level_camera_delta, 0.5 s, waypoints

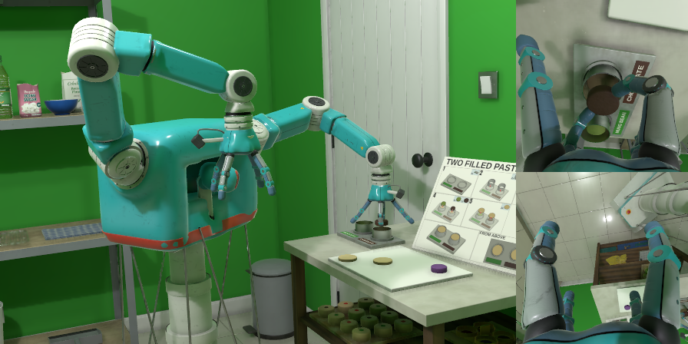R -45 228 1327, 0 100 0, 54 0 84, 126, tips 0 -73 123, 72 0 123, 0 72 123, -72 0 123. L 366 470 1963, 0 100 0, -25 0 -97, 35, tips 0 25 111, 91 0 113, 0 -23 111, -91 0 113. Base. Camera 531, -1 14 99, 100 5 0

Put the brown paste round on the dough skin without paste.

R500500500 L500501499500500500497t500499499i502500499m500502500r497500497 B500500500
